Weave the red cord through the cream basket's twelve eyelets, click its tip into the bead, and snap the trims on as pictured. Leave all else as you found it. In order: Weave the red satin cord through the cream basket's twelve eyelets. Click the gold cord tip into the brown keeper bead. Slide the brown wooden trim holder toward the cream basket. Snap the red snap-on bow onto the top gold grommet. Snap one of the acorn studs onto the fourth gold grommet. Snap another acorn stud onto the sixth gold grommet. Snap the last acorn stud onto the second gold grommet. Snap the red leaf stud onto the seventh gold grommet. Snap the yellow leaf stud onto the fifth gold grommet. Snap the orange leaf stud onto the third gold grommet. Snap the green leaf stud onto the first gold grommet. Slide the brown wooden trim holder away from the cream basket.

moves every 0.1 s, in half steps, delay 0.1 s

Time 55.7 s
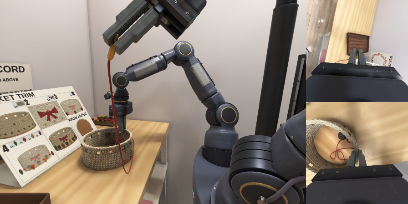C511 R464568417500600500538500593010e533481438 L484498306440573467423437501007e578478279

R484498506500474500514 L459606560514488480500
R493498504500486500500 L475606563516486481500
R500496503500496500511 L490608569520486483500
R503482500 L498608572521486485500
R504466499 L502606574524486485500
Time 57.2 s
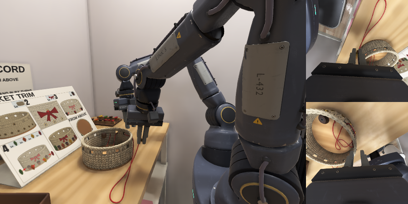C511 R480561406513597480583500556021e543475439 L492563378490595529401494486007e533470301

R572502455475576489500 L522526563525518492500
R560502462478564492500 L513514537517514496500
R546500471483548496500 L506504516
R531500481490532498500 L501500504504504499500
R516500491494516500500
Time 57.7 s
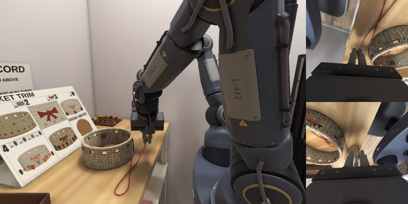C511 R495562397502591459600500506021e558470442 L496567387499591542400500496007e526472303

hold
hold
R502498499
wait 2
L504498499
R503498497 L503498497
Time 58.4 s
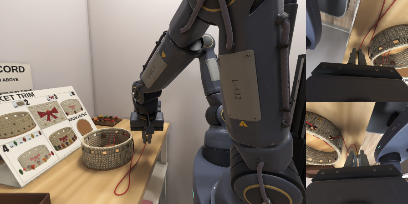C511 R495562397501591458600500503021e559470442 L495567387499591543400500496007e526472303

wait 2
R502500499
hold
R502502499
R503506497
R502512496
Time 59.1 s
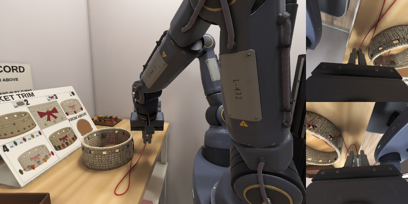C511 R495562396502591458600500504021e559470442 L496567387499591543400500496007e526472303

R502516493
R502518493
R500516494
R500510497502500499479
hold
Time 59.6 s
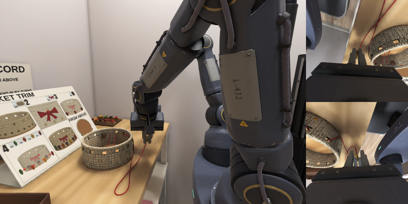C511 R495566395502591458600500504021e556471442 L496567387499591542400500496007e526472303

hold
hold
R502498499
hold
L503500500500500500515
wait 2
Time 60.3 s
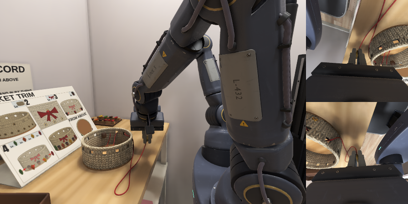C511 R495567395502591458600499504007e556471441 L496567387499590543400500496007e526472303

hold
L502498499
hold
R503500500500504500500 L502492496500502500500
R501504502498508501500 L501480492500506500500
R501506502498514501500 L498472491500512500500
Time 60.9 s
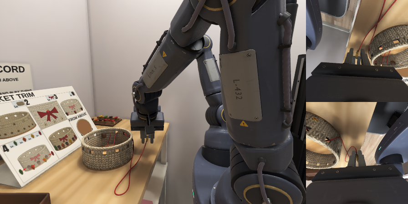C511 R495567395501591458600499502007e556471442 L496566386499591542400500498022e527471301

R501506502500522500500 L495474491500518500500
R501506502501534502500 L486482496500532500500
R503508500501546502500 L473490505498548501500
R501508502500560500500 L459496514500568500500
R500508500500570500500 L449498517500584500500
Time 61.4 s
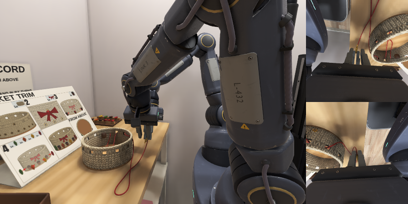C511 R495569395488591460596500472007e562469441 L491561386511591540404500527022e518475302

R500506500500578500500 L443498519500590500497
R500506500500578500500 L447498521501586502500
R500504500500574500500 L453500519501580502500
R500504500500572500500 L462500517501570502500
R500504500500574500500 L467500517500564500500
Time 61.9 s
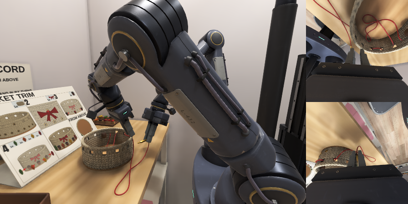C511 R495571395465591476556500417007e569466434 L477561391537590521451500587019e494491315

R502504499500568500500e510488428 L479506512498550501500
R502502499500562500500 L488514510498540501500
R500500497501550502500 L492526509501532502500
R500500500501534502500 L494538508501528502500
R502500499500518500500 L495540507500522500500
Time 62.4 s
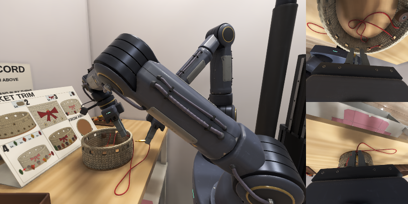C511 R494572395458591498506500400007e571464418 L472565394542591505489500599019e487500326

R502500499 L500530506500514500500
L500518503501508502500
hold
hold
hold
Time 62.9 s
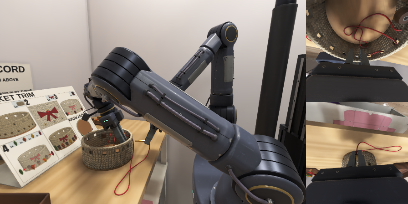C511 R494572395458591500501500400007e571464417 L471571395542591501499499600019e486503328

R496498501 L503498500
R490498501 L506500500
R483500499 L507502499
R479500500 L508502501
R476498499 L510502499
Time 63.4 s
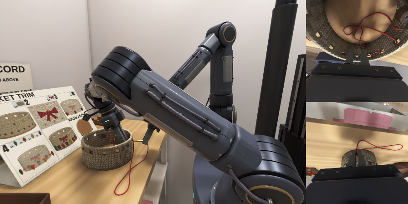C511 R491572395458591500501500400007e568465416 L472571395542591501499499600019e486503328

R473498499 L511502501
R473498499 L510502499
R473498499 L510502499
R479498500
R487500500 L506500500500500500481
